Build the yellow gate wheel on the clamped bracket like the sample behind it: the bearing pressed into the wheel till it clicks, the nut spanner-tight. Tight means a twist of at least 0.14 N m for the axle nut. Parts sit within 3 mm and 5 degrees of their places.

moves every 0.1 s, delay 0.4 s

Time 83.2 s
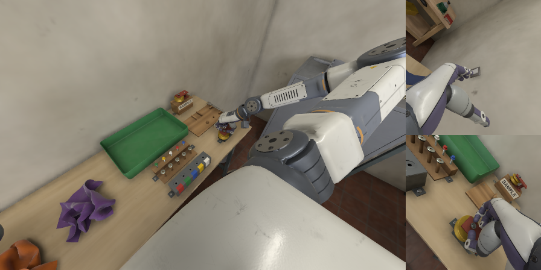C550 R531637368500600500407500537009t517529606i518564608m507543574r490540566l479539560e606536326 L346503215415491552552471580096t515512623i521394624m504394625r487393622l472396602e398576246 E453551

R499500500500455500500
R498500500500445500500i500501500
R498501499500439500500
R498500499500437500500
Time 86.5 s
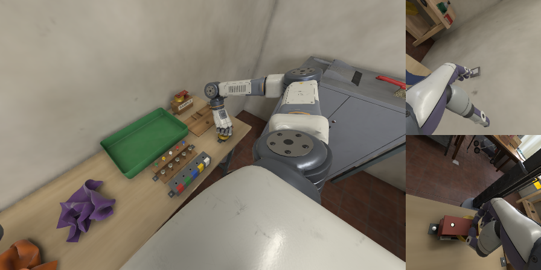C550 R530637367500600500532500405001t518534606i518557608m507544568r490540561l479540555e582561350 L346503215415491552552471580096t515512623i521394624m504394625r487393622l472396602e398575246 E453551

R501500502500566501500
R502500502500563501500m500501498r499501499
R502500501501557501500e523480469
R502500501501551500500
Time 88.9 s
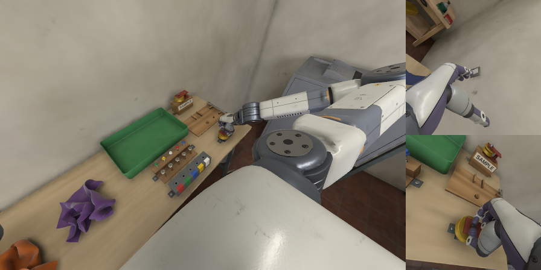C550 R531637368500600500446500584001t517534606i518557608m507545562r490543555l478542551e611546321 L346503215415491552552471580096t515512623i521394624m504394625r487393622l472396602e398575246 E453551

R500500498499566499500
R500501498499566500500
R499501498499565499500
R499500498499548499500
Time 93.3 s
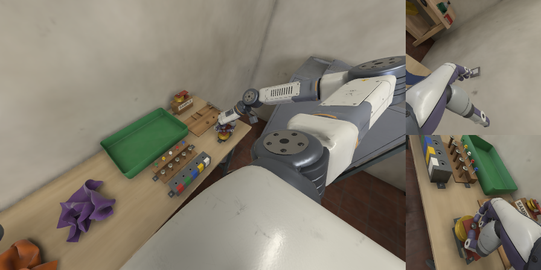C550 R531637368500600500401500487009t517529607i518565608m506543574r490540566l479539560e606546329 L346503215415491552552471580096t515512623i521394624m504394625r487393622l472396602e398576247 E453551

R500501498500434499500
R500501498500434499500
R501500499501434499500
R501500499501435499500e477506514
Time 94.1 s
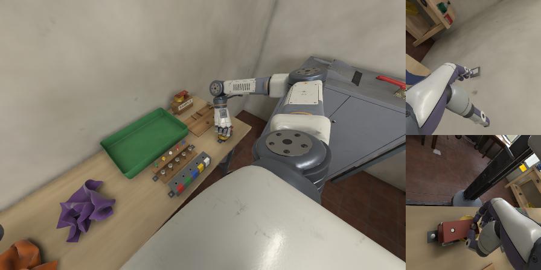C550 R530637367499600499531500405009t517529607i518565608m506543574r490540566l479539560e583561350 L346503215415491552552471580096t515512623i521394624m504394625r487393622l472396602e398576246 E453551

hold
hold
Rt500505499i501495500
hold
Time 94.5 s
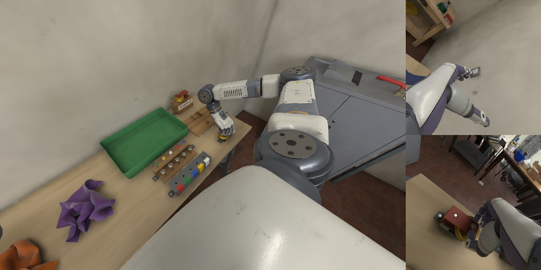C550 R531637367499600500579500439009t517529607i518565608m506543574r490540566l479539560e578561352 L346503215415491552552471580096t515512623i521394624m504394625r487393622l472396602e398575247 E453551

Rt500504500i500495500
Rt500497500i500495500
R500500500i500495500
Rt500500499i500499499
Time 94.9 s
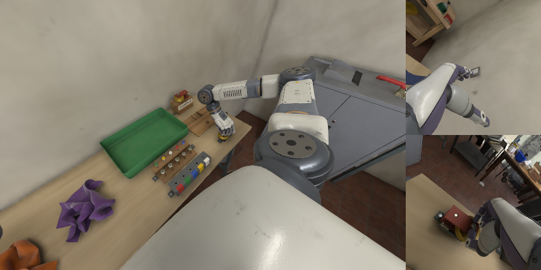C550 R531637367500600500579500439006t517532606i518562608m506543574r490540566l479539560e578561352 L346503215415491552552471580096t515512623i521394624m504394625r487393622l472396602e398575246 E453551

Rt501504498i501497497m500500498r500500498l500500498
Rt501506497i501495496m500500497r500500497l501500497
Rt501505498i501495497m500500497r500500497
Rt500504499m500500497r500500497l501500497
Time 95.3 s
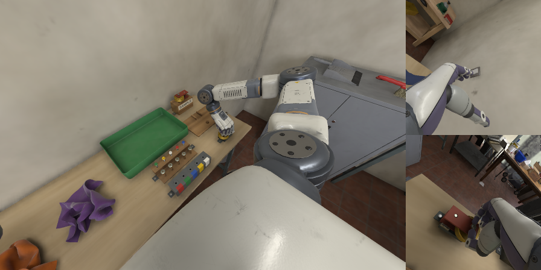C550 R531637367500600500579500439005t517530606i518558609m506543574r490540566l479539560e578561352 L346503215415491552552471580096t515512623i521394624m504394625r487393622l472396602e398575247 E453551

R500500501500511500500t500501500i501496498m500500497r500500497
R500500501500534500500t499500500m500500497r500500497l500500498
R499501501500554500500m500500497l500501498
R499501502500564500500t500502499m500500497r500501498
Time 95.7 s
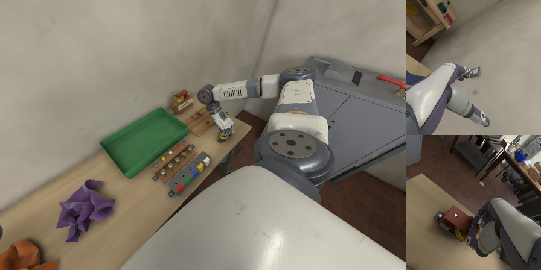C550 R531637366500600500579500439002t518534605i518559608m506543571r490540563l479539557e578561352 L346503215415491552552471580096t515512623i521394624m504394625r487393622l472396602e398575246 E453551

R500500502500566500500i500495498l500501498
R500500502500566501500t501503499i501494498m500501498r500501498
R500500502500565501500t500503499i501493497m500501498r499501498l500501498
R501500502500566501500t500504498m500501498
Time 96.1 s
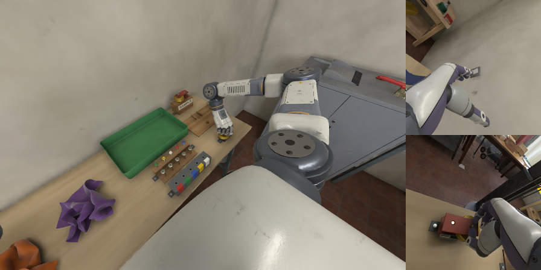C550 R530637367500600500541500409002t517533606i519559608m506543567r490540560l479540554e580561351 L346503215415491552552471580096t515512623i521394624m504394625r487393622l472396602e398575246 E453551

R502500502500566501500i501493496m500501498r500501498
R502500502500566501500e535479464
R502500502500563500500r500501499
R502500501500557501500
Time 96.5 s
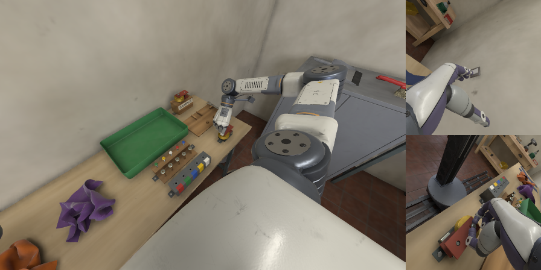C550 R530637367501600500454500411002t518534606i518558608m506544564r490542558l479541552e591557344 L346503215415491552552471580096t515512623i521394624m504394625r487393622l472396602e398575246 E453551

R503501500500550500500
R502501500500539500500
R501500500501525501500
R501500500501516501500
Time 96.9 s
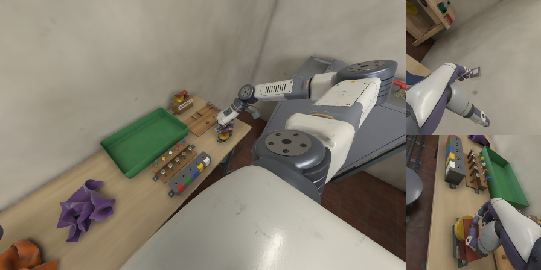C550 R530637368501600500402501479002t518534605i518558608m506545563r490542556l478541551e604549332 L346503215415491552552471580096t515512623i521394624m504394625r487393622l472396602e398575247 E453551

R501500500500513500500t499501500i501494497
R501501500500512500500t499500500i501495497
R501501500500512500500t499501500m500500501
R501501499500512500500i501494497e492486505
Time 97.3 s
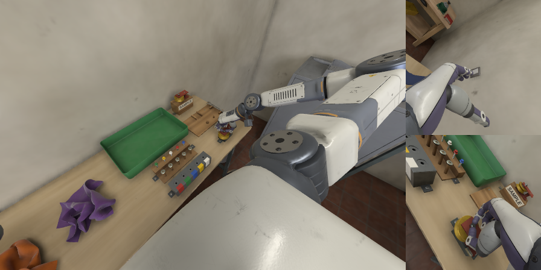C550 R531637368500600500403500526002t518535605i518558608m506545563r490543556l478541551e608541326 L346503215415491552552471580096t515512623i521394624m504394625r487393622l472396602e398575247 E453551

R501501499500512500500t500502499
R501500499500512500500t500503499i501493496m500500499
R501501499500512500500
R501501499500515500500
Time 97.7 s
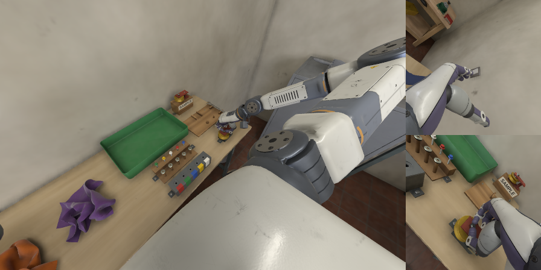C550 R531637368500600500409500542002t518534605i518558608m506545563r490543556l478541551e606536327 L346503215415491552552471580096t515512623i521394624m504394625r487393622l472396602e398575247 E453551

R501501499499521500500e513521488
R501501499499527500500
R501501499500530500500
R501501499501533500500
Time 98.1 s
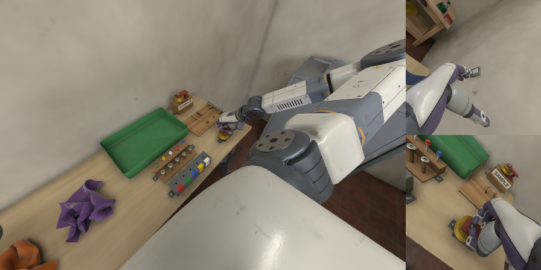C550 R531637368500600500417500556002t517534605i518558608m506545563r490543556l478541551e606535325 L346503215415491552552471580096t515512623i521394624m504394625r487393622l472396602e398575246 E453551

R501501498500544500500
R500501498500554500500
R500501499500561500500
R500501499500564500500
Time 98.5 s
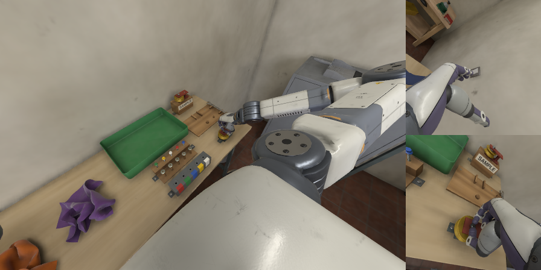C550 R532637368500600500443500582002t517534605i518558608m506545563r490543556l478541551e611544321 L346503215415491552552471580096t515512623i521394624m504394625r487393622l472396602e398575246 E453551

R499501499500566500500
R499501499499566499500
R499501499499566499500
R499501499499563499500e459504530
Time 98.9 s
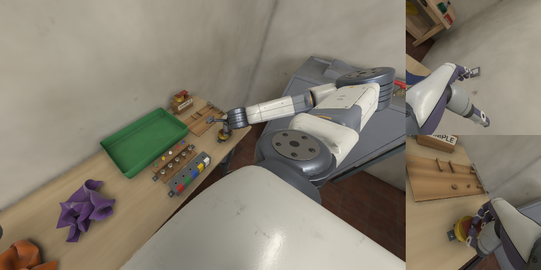C550 R532637368499600500513500599002t517534606i518558608m506545563r490543556l478541551e606552330 L346503215415491552552471580096t515512623i521394624m504394625r487393622l472396602e398575247 E453551

R498501499499543499500
R498501500499519499500i501495497
Rt501501499i500498499
Rt500499500i500501500
